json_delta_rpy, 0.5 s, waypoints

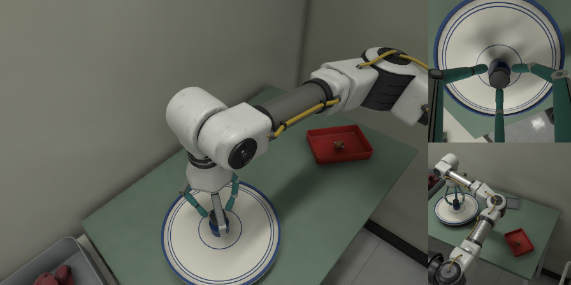R 584 117 107, 0 0 -100, -88 -48 0, 48, tips 0 -31 199, 26 15 199, -26 15 200. Base. Camera 321 304 667, 55 -44 -71, -70 -70 -11

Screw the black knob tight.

{"arm": {"position": {"x": 0.6, "y": -0.2, "z": 0.3}, "rotation": {"roll": 0.2, "pitch": -0.1, "yaw": 33.0}, "grip": 0.21, "thumb": {"thumb_x": 0.0, "thumb_y": 6.4, "thumb_z": 0.0}, "index": {"index_x": -4.0, "index_y": -2.0, "index_z": 0.0}, "middle": {"middle_x": 6.3, "middle_y": -3.8, "middle_z": 0.0}}, "base": {"forward": 0.0, "left": -0.1, "turn_left": 0.0}}
